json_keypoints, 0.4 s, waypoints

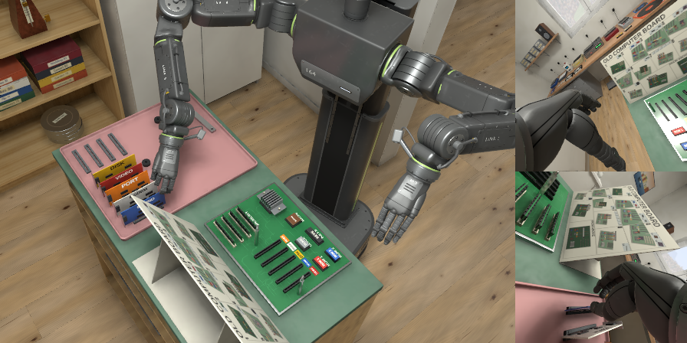R 612 -188 99, 27 -16 -95, 75 65 11, 13, tips 12 27 104, 20 52 105, 5 52 105, -8 34 54, -18 32 49. L 501 364 339, 0 0 -100, -100 0 0, 81, tips 13 10 103, 18 -89 104, 3 -90 105, -11 -90 102, -24 -88 86. Base. Camera 1150 473 1202, -52 -35 -78, -61 79 4
{"right": {"points": [579.1, -169.0, 212.8, 599.3, -198.8, 97.2, 624.0, -177.5, 100.6], "thumb": [12.2, 27.0, 103.9], "index": [19.5, 52.2, 105.2], "middle": [5.2, 52.5, 105.0], "ring": [-7.9, 34.3, 54.3], "little": [-17.6, 32.5, 49.1]}, "left": {"points": [501.5, 364.8, 459.1, 450.9, 364.4, 339.2, 551.5, 364.3, 338.9], "thumb": [12.6, 10.3, 103.3], "index": [17.7, -89.0, 104.3], "middle": [3.4, -89.5, 105.2], "ring": [-10.5, -90.1, 102.1], "little": [-23.7, -87.9, 85.7]}, "base": [0.0, 0.0, 0.000]}

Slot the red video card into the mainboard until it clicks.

{"right": {"points": [568.4, -294.6, 215.6, 622.9, -310.2, 108.6, 632.0, -279.0, 113.7], "thumb": [12.1, 26.8, 104.0], "index": [19.5, 52.1, 105.2], "middle": [5.2, 52.6, 105.0], "ring": [-7.9, 33.3, 55.9], "little": [-17.5, 32.5, 49.2]}, "left": {"points": [501.8, 363.7, 459.4, 451.2, 363.7, 339.5, 551.8, 363.7, 339.3]}}
